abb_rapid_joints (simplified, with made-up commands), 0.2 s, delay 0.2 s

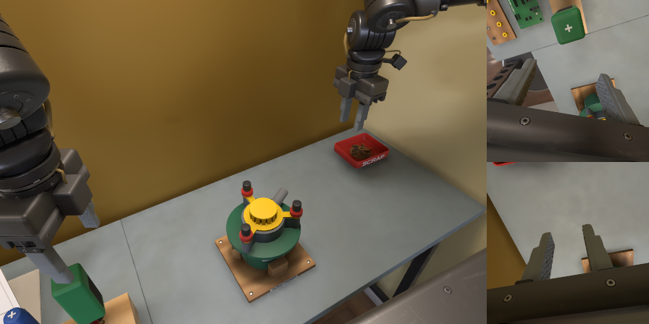R joints 132 24 -125 96 -71 36 61, 542 -241 1021, 0 0 -100, -100 -7 0, 36. L joints 157 45 -129 123 -80 44 40, 386 345 1094, 0 0 -100, 90 -43 0, 74. Torso joints 626. Camera 70 231 1432, 71 -29 -65, -41 -91 -4
T_ROB_R: MoveAbsJ [131.8,24.4,-125.1,95.6,-71.2,35.8,61.3], v10, fine, tool0;
T_ROB_R: g_MoveTo 35.8;
T_ROB_L: MoveAbsJ [157.5,45.2,-128.6,123.0,-79.8,44.1,40.2], v10, fine, tool0;
T_ROB_L: g_MoveTo 74.0;
Set_torso [625.7];

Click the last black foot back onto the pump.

Stop;
